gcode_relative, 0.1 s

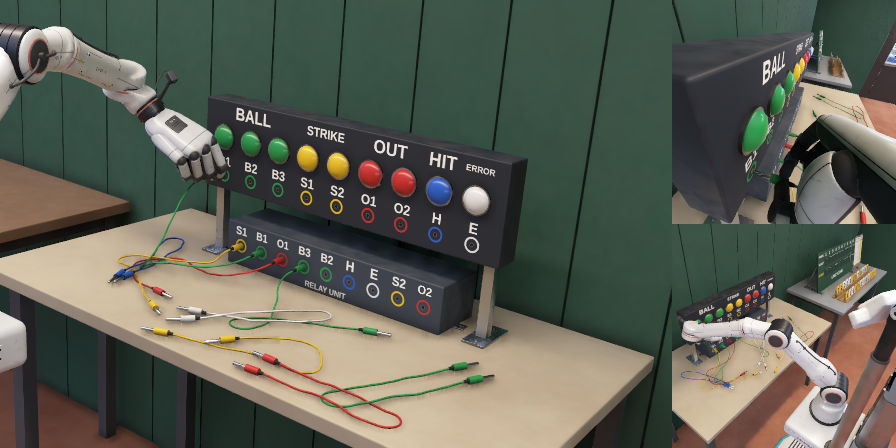R 821 110 194, 44 -1 -90, -2 -100 1, 0, tips 26 50 154, 27 78 157, 9 65 88, -14 61 79, -32 59 72. Base. Camera -639 -1308 755, 77 56 -30, 60 -80 7

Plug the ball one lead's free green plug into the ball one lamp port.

G91 G1 X3.4 Y-0.4 Z-0.2 A0.0 B0.0 C0.0 S0.2
